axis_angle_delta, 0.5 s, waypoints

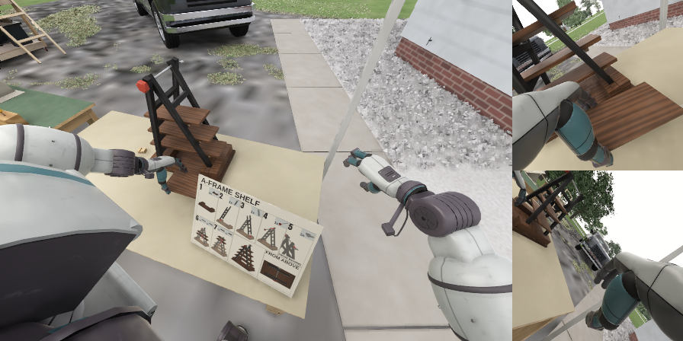R 675 -23 989, 56 25 -79, 35 80 49, 64, tips 21 16 153, 34 100 154, 9 100 154. L 381 623 804, 3 -11 -99, -97 -26 0, 102, tips 22 0 154, 30 -123 155, 5 -122 155. Base. Head 34 50. Camera 160 42 1475, 53 35 -77, 55 -83 0

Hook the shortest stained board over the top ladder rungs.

right position: 0.0 0.0 0.0; gripper: 6.4; thumb: 0.0 0.0 0.0; index: 0.0 0.0 0.0; middle: 0.0 -0.1 0.0
left position: -4.3 6.5 12.2; rotation: 0.37 0.69 0.63 24.5; gripper: 8.7; thumb: 0.1 -2.7 0.0; index: 0.0 1.7 0.3; middle: 0.0 1.0 0.0
base: 0.0 0.0 0.0
